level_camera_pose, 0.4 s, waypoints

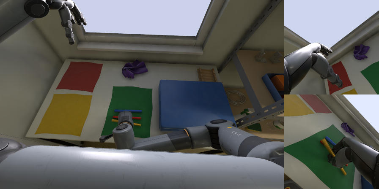R -93 651 194, 0 100 0, -10 0 100, 0, tips 17 42 122, 24 52 124, 6 51 124, -13 55 121. L -247 274 438, 0 100 0, -5 0 -100, 96, tips 17 13 122, 29 -106 123, 6 -107 125, -18 -107 121. Base. Head 3 60. Camera 1472, 0 87 50, 100 0 0
R477663298500600500490500600000t500500500i500500500m500500500r500500500 L438569360500600500495500400096t500500500i500500500m500500500r500500500 B500500500 E500500

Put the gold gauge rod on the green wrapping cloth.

Rt501502500i500498500m500499500r500499499
